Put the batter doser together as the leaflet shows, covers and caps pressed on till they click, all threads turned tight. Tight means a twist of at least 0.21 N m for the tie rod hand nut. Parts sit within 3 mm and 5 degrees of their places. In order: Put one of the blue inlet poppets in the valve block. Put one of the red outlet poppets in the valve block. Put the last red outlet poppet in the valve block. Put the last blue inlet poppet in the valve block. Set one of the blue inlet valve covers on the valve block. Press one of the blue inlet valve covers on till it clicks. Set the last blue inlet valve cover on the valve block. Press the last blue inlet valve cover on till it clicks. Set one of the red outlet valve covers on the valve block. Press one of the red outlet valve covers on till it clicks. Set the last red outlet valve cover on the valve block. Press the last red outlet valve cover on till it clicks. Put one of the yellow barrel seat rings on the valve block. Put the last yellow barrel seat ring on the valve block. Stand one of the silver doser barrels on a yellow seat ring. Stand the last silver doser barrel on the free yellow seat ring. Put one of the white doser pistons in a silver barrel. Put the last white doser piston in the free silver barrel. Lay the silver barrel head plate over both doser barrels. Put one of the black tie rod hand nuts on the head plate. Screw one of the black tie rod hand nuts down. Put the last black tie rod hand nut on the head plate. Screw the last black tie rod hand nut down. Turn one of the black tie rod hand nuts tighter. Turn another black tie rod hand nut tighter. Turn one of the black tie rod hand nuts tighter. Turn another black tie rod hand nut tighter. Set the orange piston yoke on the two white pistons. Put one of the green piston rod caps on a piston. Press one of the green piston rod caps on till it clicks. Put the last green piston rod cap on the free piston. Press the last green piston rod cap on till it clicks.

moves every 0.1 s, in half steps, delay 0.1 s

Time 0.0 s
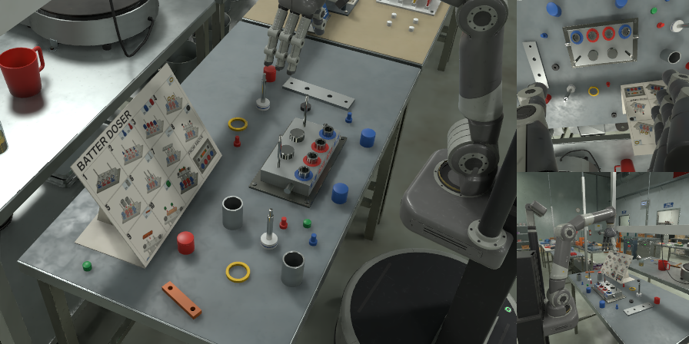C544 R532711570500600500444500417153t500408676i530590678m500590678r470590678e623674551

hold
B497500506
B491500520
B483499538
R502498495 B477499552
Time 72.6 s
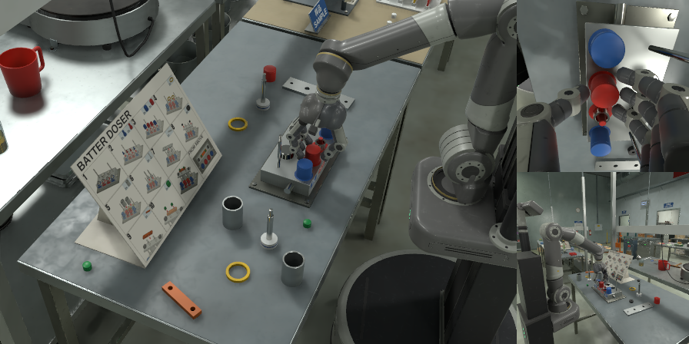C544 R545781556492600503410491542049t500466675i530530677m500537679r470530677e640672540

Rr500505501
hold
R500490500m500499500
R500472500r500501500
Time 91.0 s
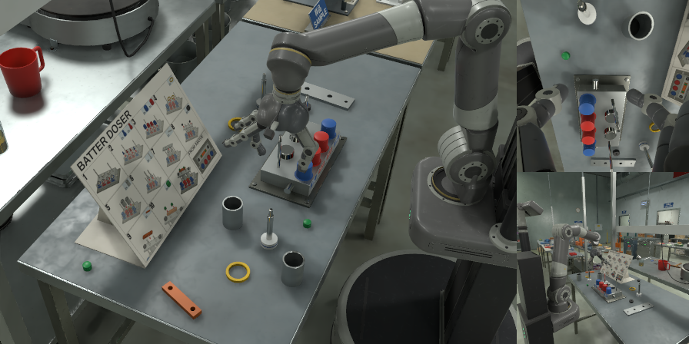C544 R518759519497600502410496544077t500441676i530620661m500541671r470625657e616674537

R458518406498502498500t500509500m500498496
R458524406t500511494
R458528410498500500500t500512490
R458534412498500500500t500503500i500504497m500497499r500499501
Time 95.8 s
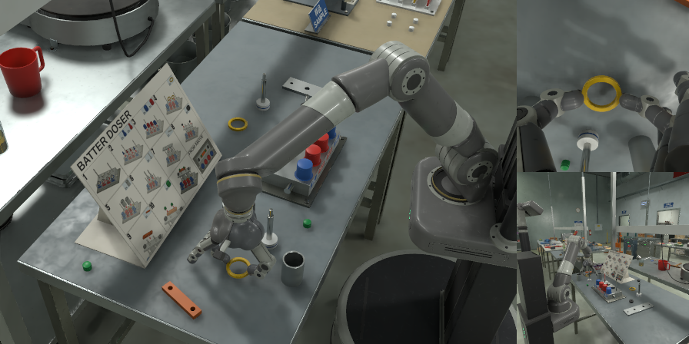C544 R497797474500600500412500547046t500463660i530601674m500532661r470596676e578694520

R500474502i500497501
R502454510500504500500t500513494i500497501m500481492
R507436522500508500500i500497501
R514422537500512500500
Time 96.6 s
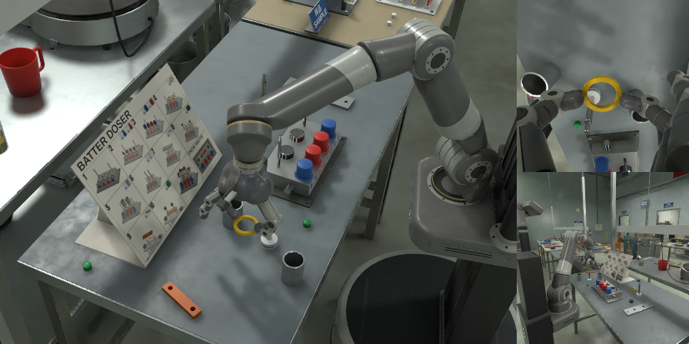C544 R502770489500600499421500561046t500463659i530595676m500532661r470595676e592683528

R528438581502522498500
R530440583502524498500
R528444585500524498500
R530446587500526498500
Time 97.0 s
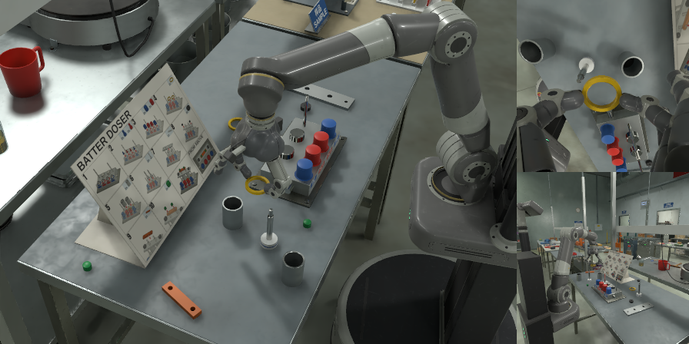C544 R509756508499600499433500574046t500463659i530595676m500532661r470595676e604677534

R530448587502526498500
R530454589502526498500
R530458593502526498500
R532466595502524500500
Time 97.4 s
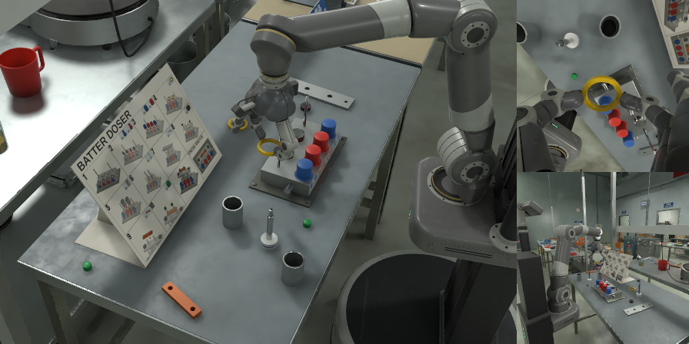C544 R516746528500600499449500586046t500463659i530595676m500532661r470595676e614674538

R532478597502524500500
R532498597500526498500
R532522595500524498500
R530546583502522498500
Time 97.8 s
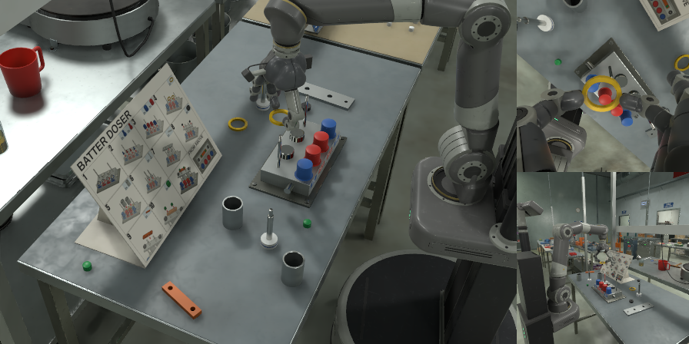C544 R523745549500600499466501594046t500463659i530595676m500532661r470595676e621673541

R523568567502522500500
R516588549500522500500
R511598534502520500500
R507598522502516500500
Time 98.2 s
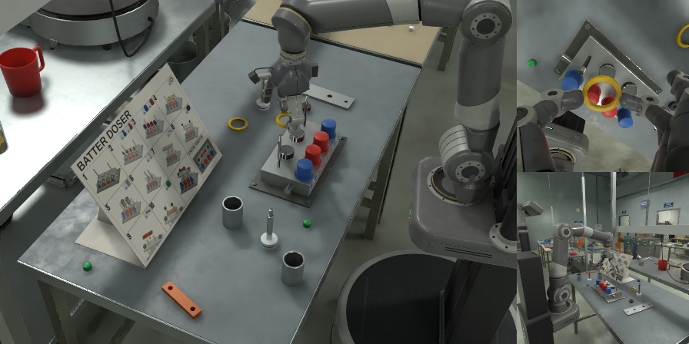C544 R527764561500600499483501598046t500463659i530595676m500532661r470595676e621673542

R505590512500512500500
R502574506500510502500
R500554502502508502500m500481493r500499500
R500530500
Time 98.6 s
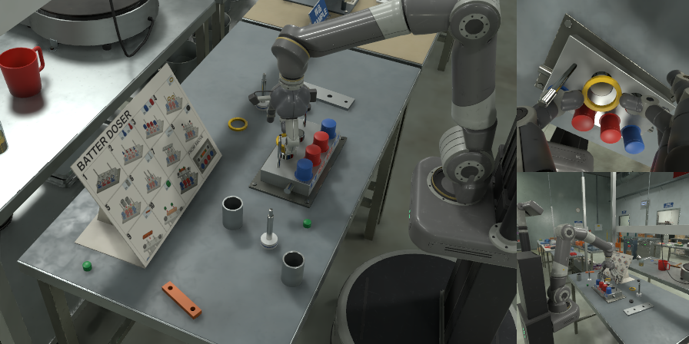C544 R527781563500600500491500600046t500463659i530595676m500532661r470594676e616674543

R500512498
hold
R502498500
hold
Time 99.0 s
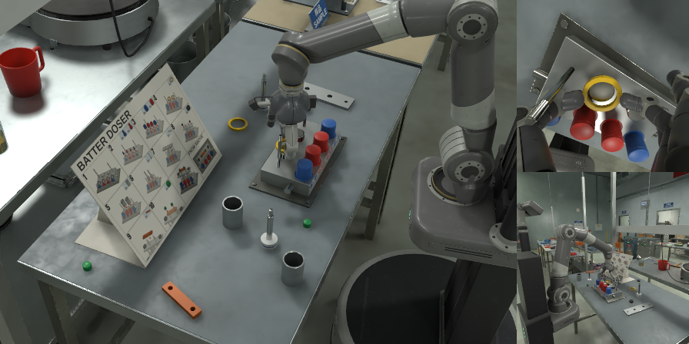C544 R528782563500600500491500600046t500464659i530595676m500533662r470594676e616674543

hold
R500502498502500500500
R500504496504500502500
R500508498
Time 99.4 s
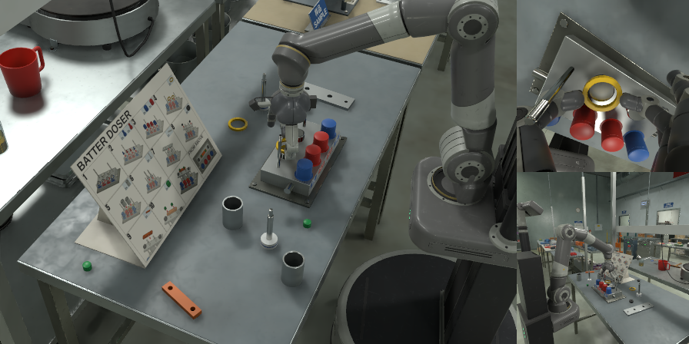C544 R528783562499600502491498600046t500464659i530595676m500533662r470594676e617674542

R502510500
R502512500
R500510500
R500510500
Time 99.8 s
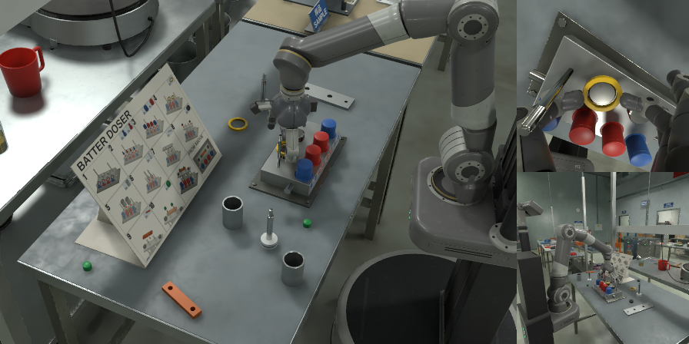C544 R528785562499600502491498600046t500464659i530595676m500533662r470594676e616674543

R500512500
R500512500
R500510500
hold
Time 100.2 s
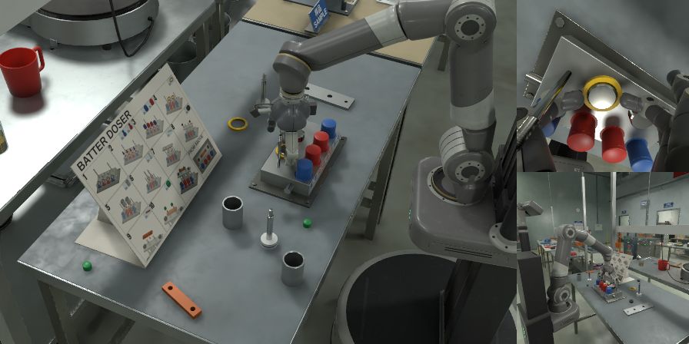C544 R528787562499600502491498600046t500464659i530595676m500533662r470595675e615674543

hold
R500502500500500500500t500509496m500485495r500499501
R500500500t500503499m500495499
R500498500t500499501m500501502r500499500
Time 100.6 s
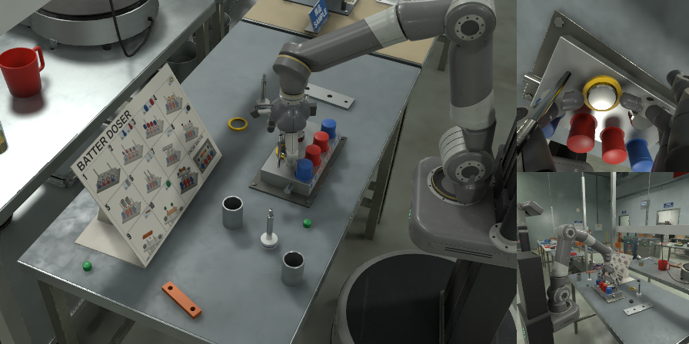C544 R528787562499600503491497600046t500464659i530595676m500533662r470596675e615674543

R500496500t500498503m500502504r500499500
R500494500t500497505m500503506
R500490500t500498504m500502504
R500478500t500498504i500504498m500501502r500504498
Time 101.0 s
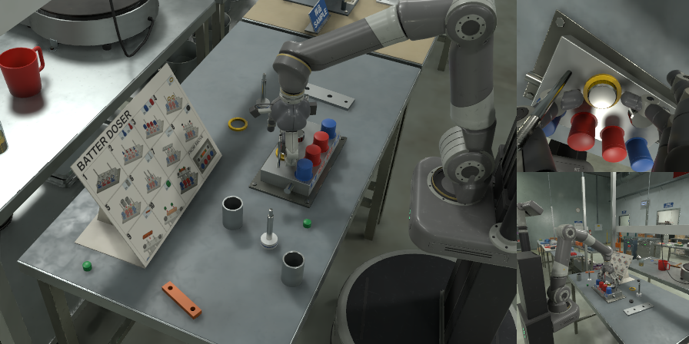C544 R528786562499600503491497600052t500461663i530595676m500536668r470595675e615674542

R500462502500498500500
R498440510500490500500t500499501i500515492m500502500r500516492
R497426526500480498500t500499500i500520488m500503500r500517491
R491440558498468498500i500519488r500520487
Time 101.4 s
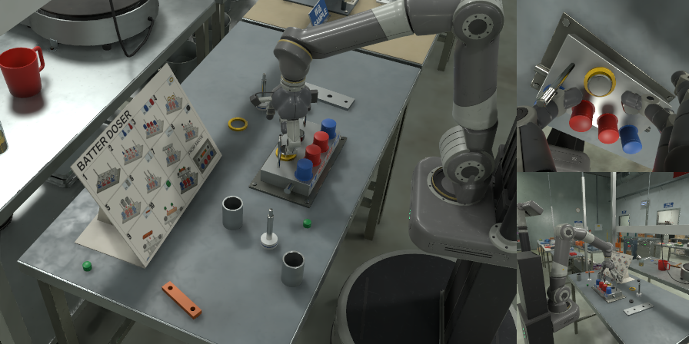C544 R527774565499600503483497598054t500460666i530608670m500537668r470608669e619673542

R484470587498460498500t500499500i500514490m500502500r500515489
R474502601498452498500i500510492m500502500r500511492
R464524600500448500500
R452538590500446500500r500503498
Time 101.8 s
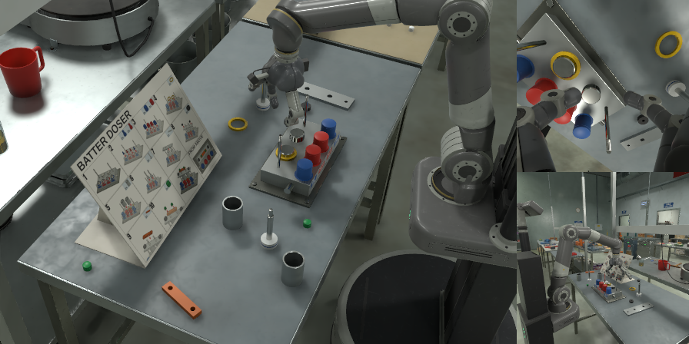C544 R520773588499600501445499583057t500459666i530623658m500539668r470624658e610676548

R440544581500446500500i500502498
R427548569500448500500
R420548558500450500500
R420548546500456502500
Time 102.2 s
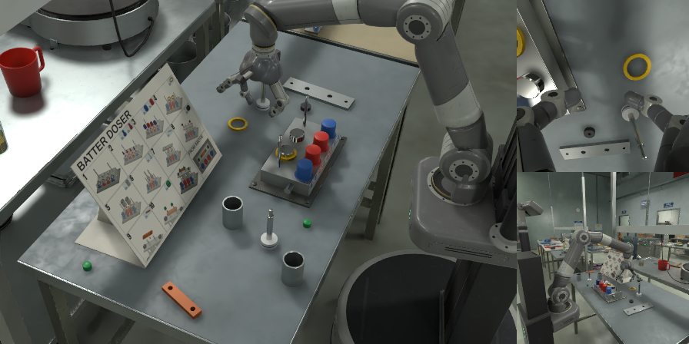C544 R507782601501600499419501559058t500459666i530624657m500539668r470624658e590685558

R427548535502466502500
R451544520502478502500
R472536509500488502500r500501499
R488518503500494502500
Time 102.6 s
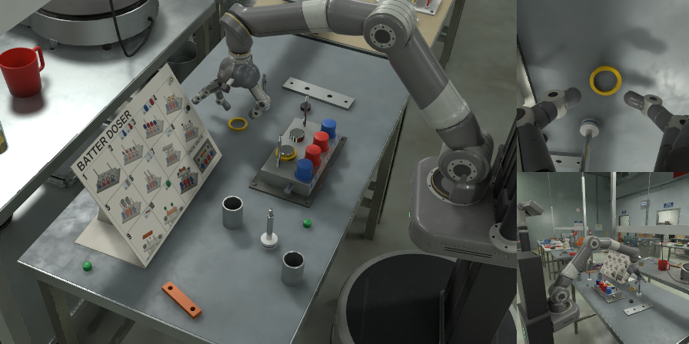C544 R495792607501600499409501543058t500459666i530624657m500539668r470624658e579694564

R496506500
hold
hold
R502514498r500502498
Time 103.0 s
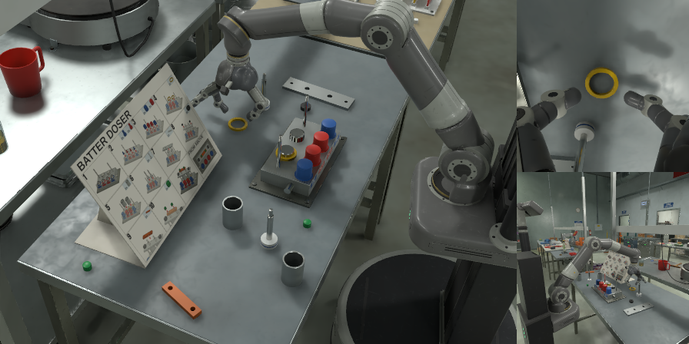C544 R495792607500600499409500542058t500459666i530624657m500539668r470623658e579695564

R502528498502502502500
R500532498
R500526498
R500522500
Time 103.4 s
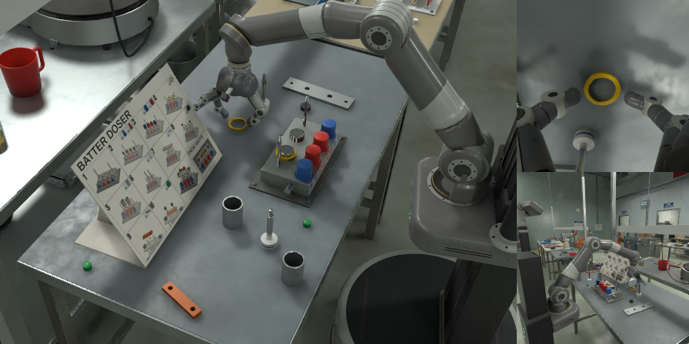C544 R495799607500600500409499543058t500459666i530624657m500539668r470623659e578695564

R500518500t500502497m500496494r500502498
R500512500t500505492m500495492
R500508500
R500506500m500496497
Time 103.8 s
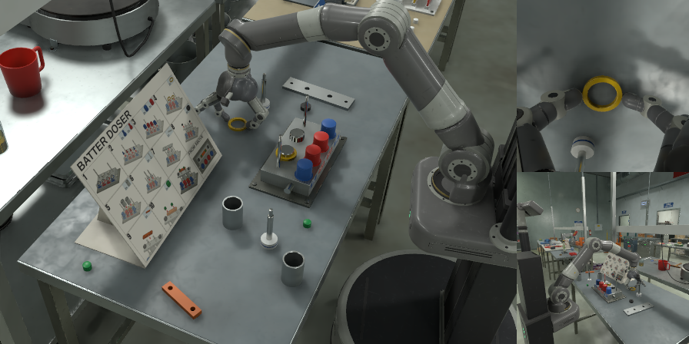C544 R495802607500600500409500542049t500463660i530624657m500535661r470622659e577696565

Rt500500501m500499500
Rt500499505i500497503m500495499r500501499
R500498500t500499506i500495504r500499501
Rt500502502i500494505m500494498r500498502
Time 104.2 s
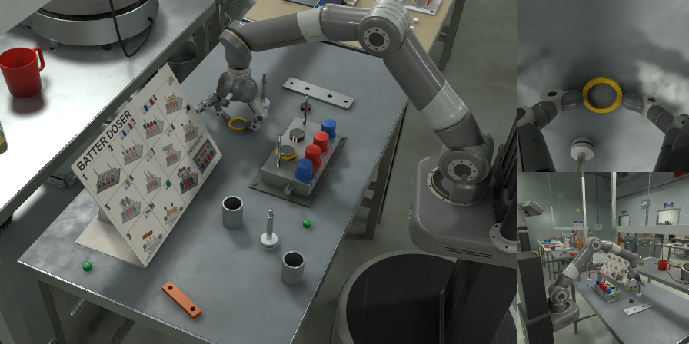C544 R495801606499600500409499542047t500462662i530621660m500533660r470621661e577696565

R502500500t500504498i500493506r500498502
R502500500i500495504m500495499r500498502
Ri500494505m500494498
Ri500495504r500498501
